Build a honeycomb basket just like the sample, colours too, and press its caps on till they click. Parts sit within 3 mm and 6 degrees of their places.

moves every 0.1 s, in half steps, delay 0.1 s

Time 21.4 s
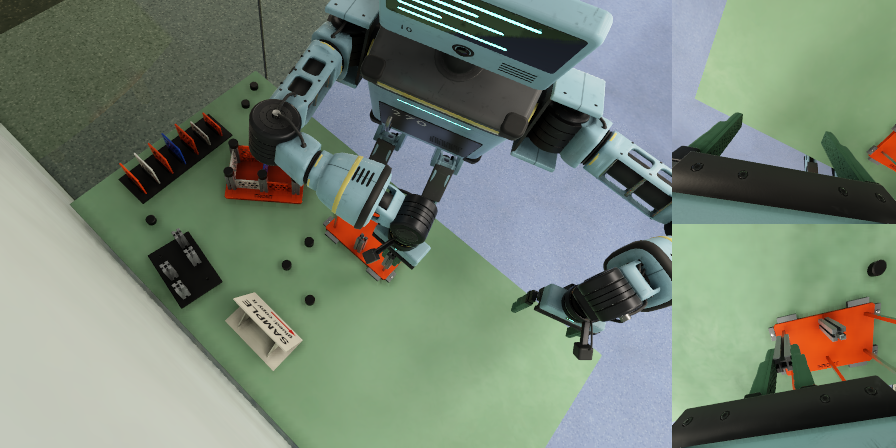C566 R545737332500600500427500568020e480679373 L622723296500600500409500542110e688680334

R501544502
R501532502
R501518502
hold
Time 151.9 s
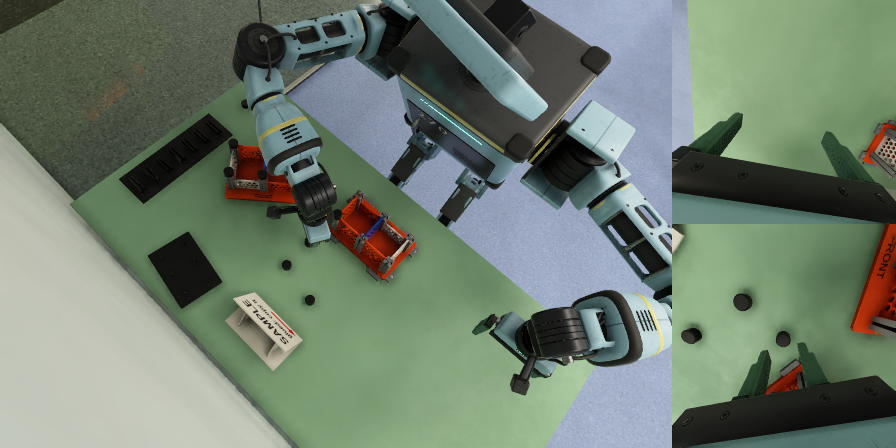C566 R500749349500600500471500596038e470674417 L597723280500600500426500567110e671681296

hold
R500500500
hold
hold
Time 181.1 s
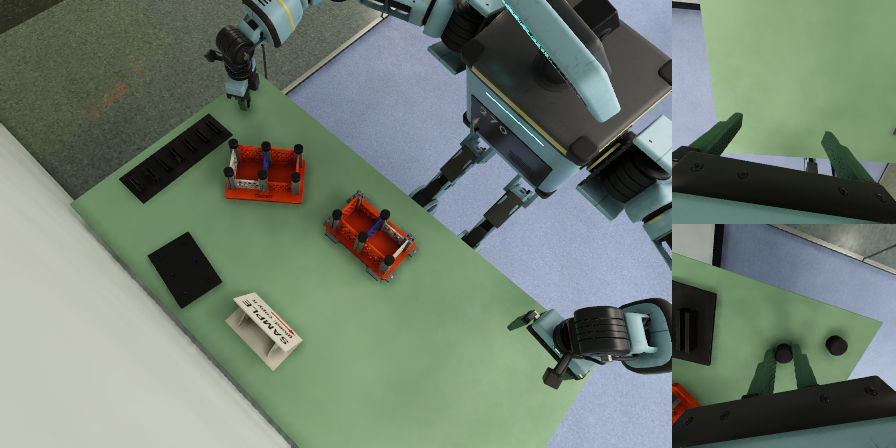C566 R451757453500600500522500598023e512684496 L614723281500600500438500578110e691681285

R509446491
R521426477
R537422462e507470510 Le501500498
R552434449e506472505
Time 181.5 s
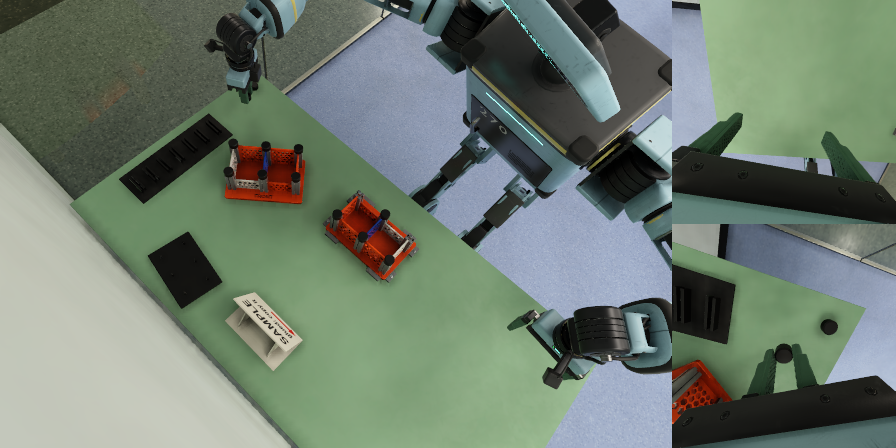C566 R454744450500600500522500597023e513681498 L614723281500600500438500578110e691681285

R561448438e503480499
R566462431e501482494
R568472428
R571480427
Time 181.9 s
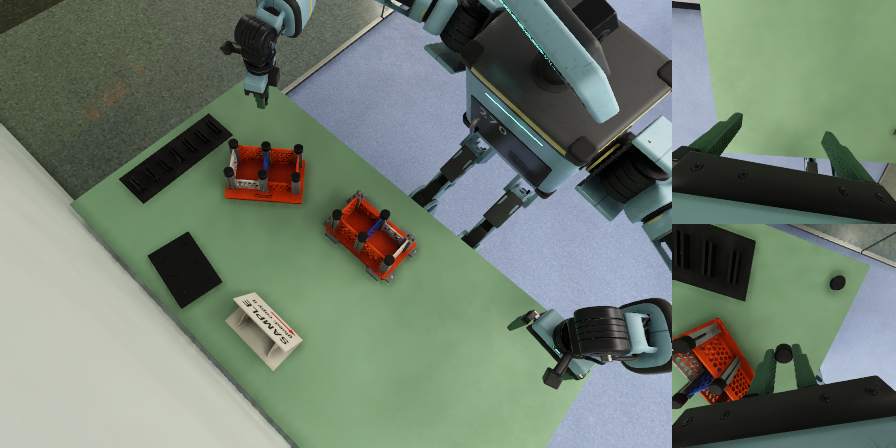C566 R470732434500600500522500598023e513675497 L614723281500600500438500578110e691681285

R572486427
R572492427498500499500
R573496426e489484462
R573498426e487478450
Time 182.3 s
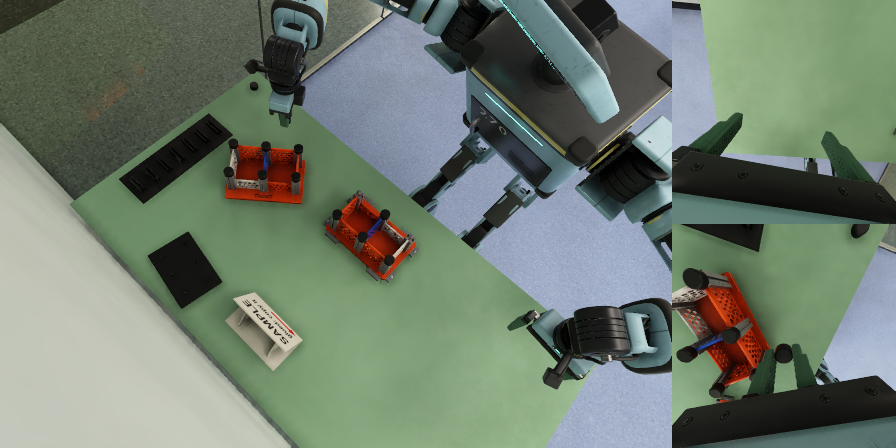C566 R486730418500600500522500597023e511672490 L614723281500600500438500578110e691681285

R571498427e488480449
R573500426e489482442
R573502426
R572502427
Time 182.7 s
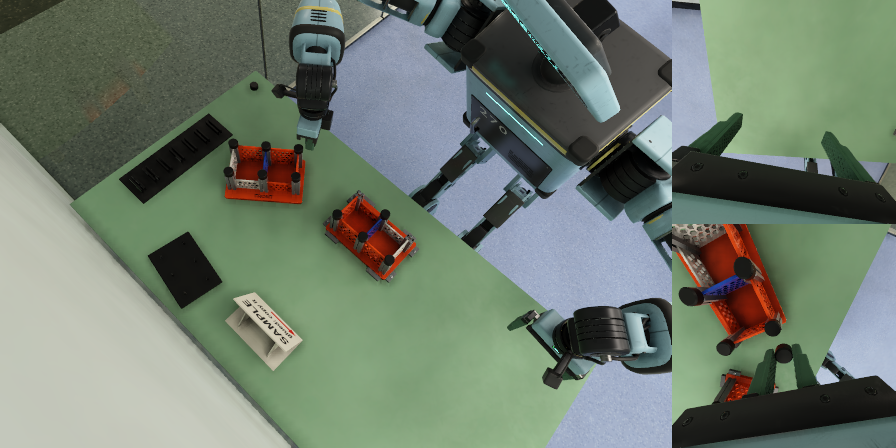C566 R502730401500600500522500597023e508668477 L614723281500600500438500578110e691681285

R572502427
R573502426e499486420
R573504426e503482420
R570506428
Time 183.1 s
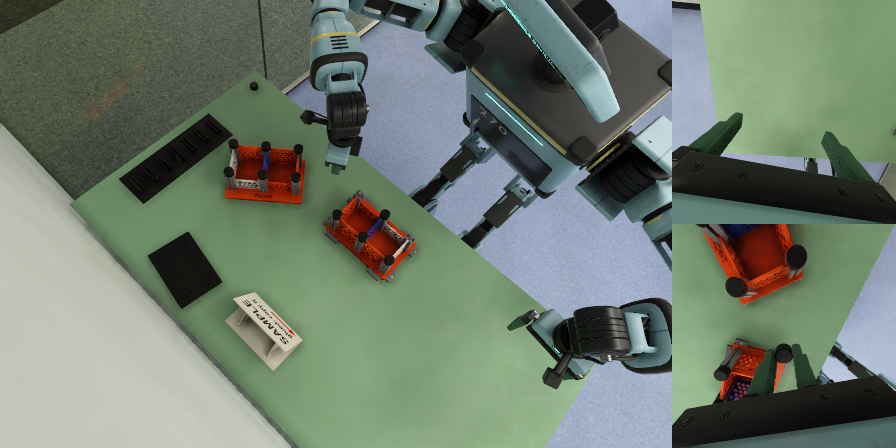C566 R516731387500600500522500597023e508666465 L614723281500600500438500578110e691681285

R561508438
R545510454
R525508474
R509506491
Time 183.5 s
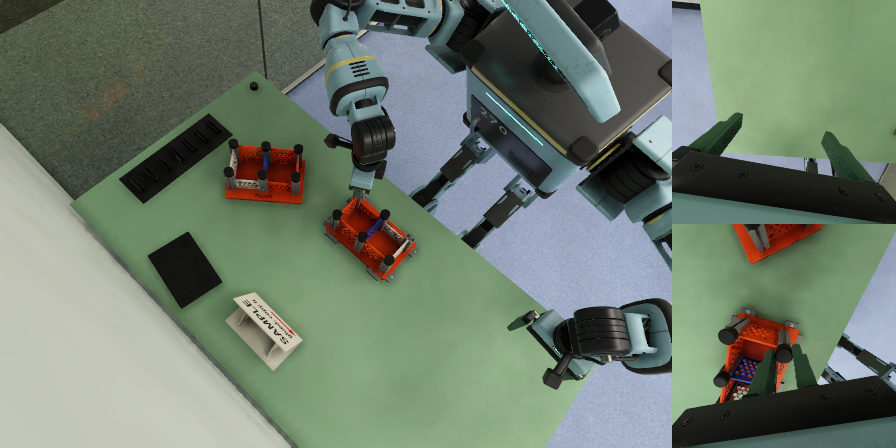C566 R528733375500600500522500597023e509664449 L614723281500600500438500578110e691681285

R501502498
hold
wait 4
R501506503
R501512503
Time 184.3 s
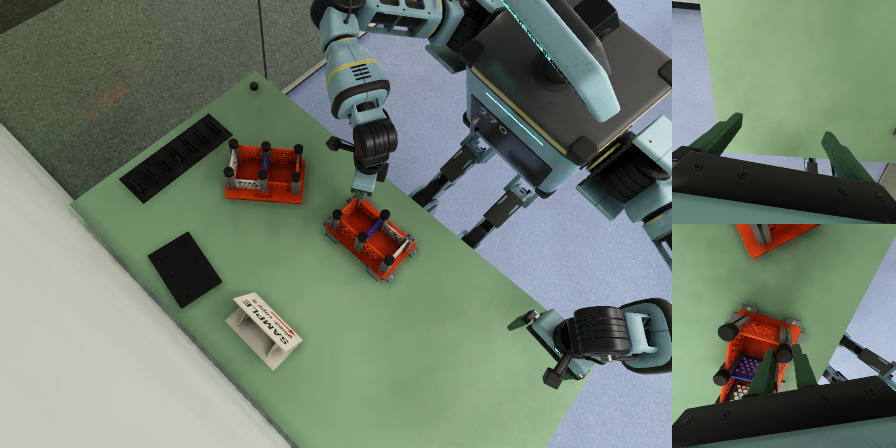C566 R529733374500600500522500598023e509665448 L614723281500600500438500578110e691681285

R501514503
R500512500
R500514500
R500514500
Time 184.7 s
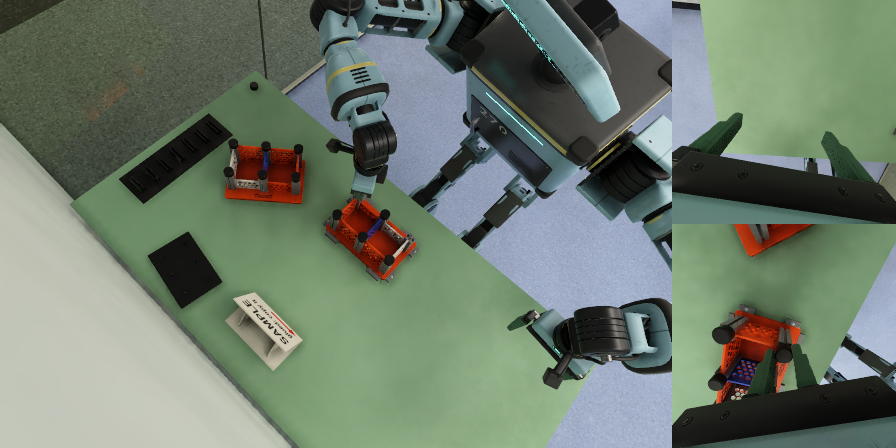C566 R529736375500600500522500597023e509667447 L614723281500600500438500578110e691681285

R500516500
R500516500
R500516500
hold
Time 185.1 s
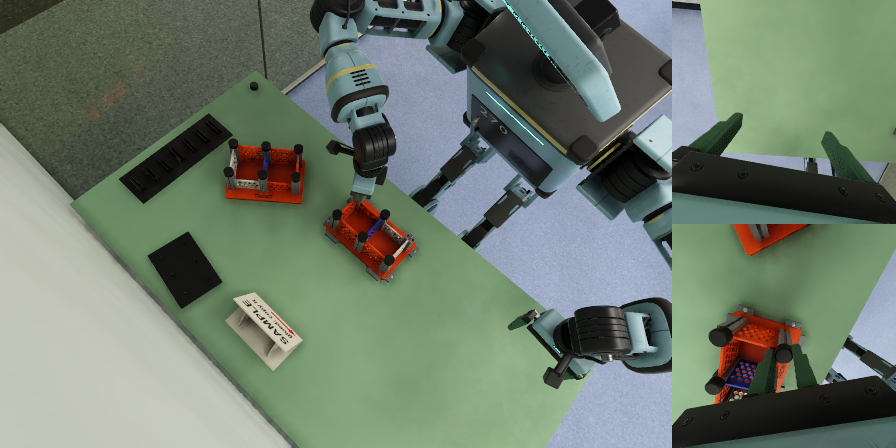C566 R529737375500600500522500597023e509667447 L615723281500600500438500578110e691681285

hold
R500506500
R500498500
hold
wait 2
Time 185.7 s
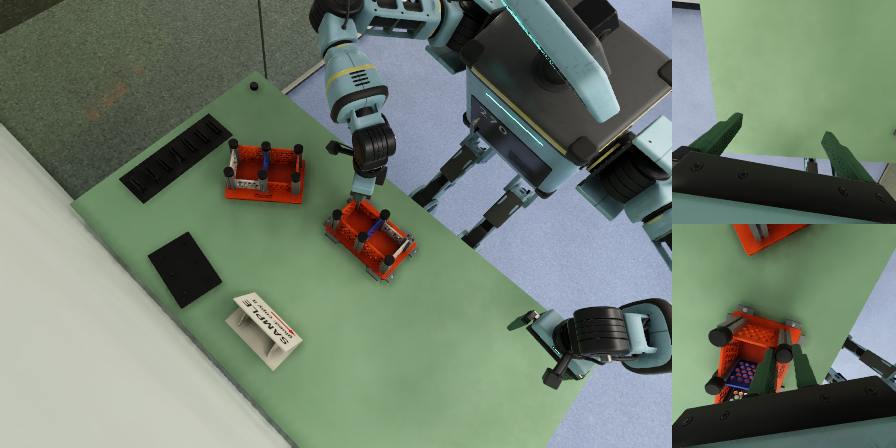C566 R529737375500600500522500597023e509667447 L614723281500600500438500578110e691681285

hold
R500498500500500500515
hold
hold
hold
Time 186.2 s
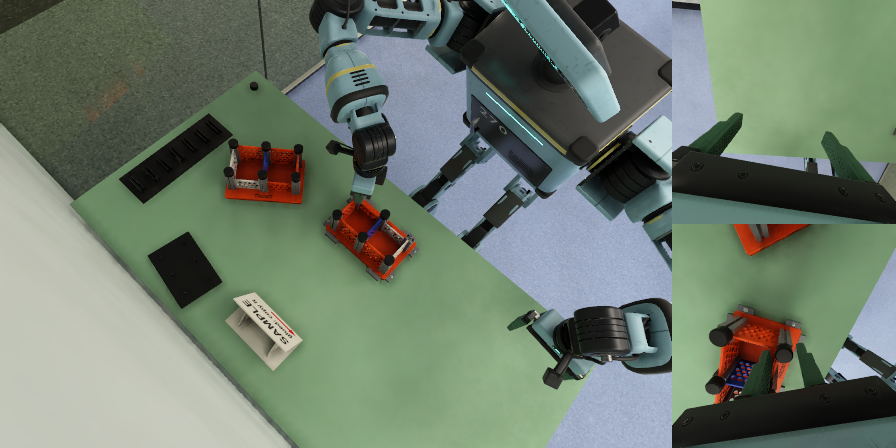C566 R529737375500600500522500598038e509667447 L614723281500600500438500578110e691681285

R498490504e502488505
R493474510
R479466528
R458470554
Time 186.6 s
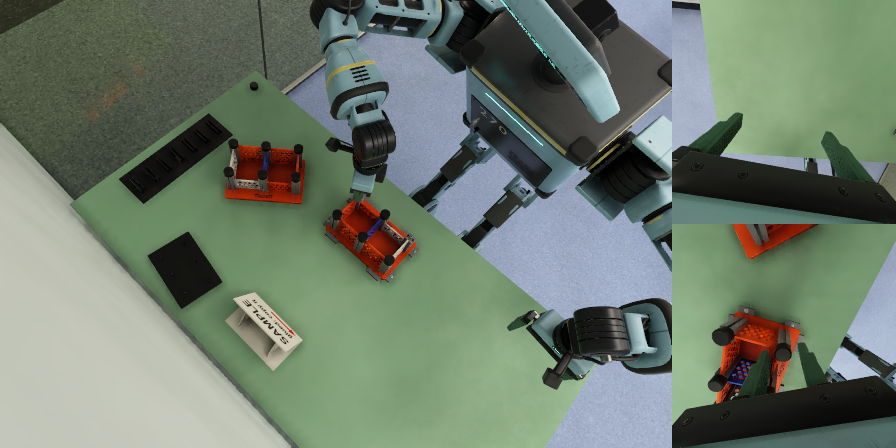C566 R528735376500600500522500597038e509665449 L614723281500600500438500578110e691681285

R443480573
R437488581e497504589
R439494582e502508589
R439498582e506512584
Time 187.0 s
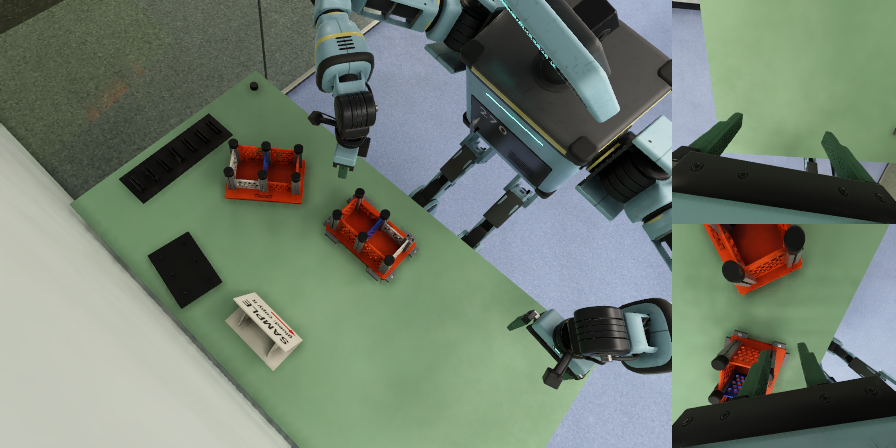C566 R517730390500600500522500597038e508665466 L614723281500600500438500578110e691681285

R439500582
R437500581
R437500581
R437500581
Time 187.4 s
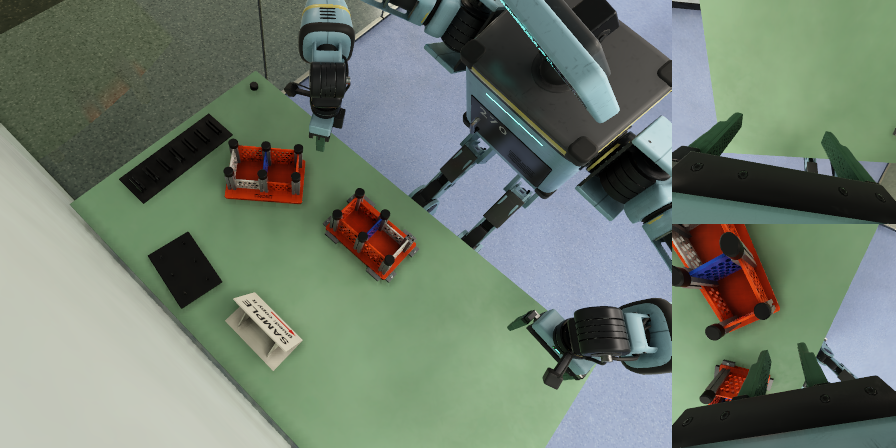C566 R501729410500600499522501598038e511670489 L614723281500600500438500578110e691681285

R437500581e521512560
R437500581
R439500582
R438500584
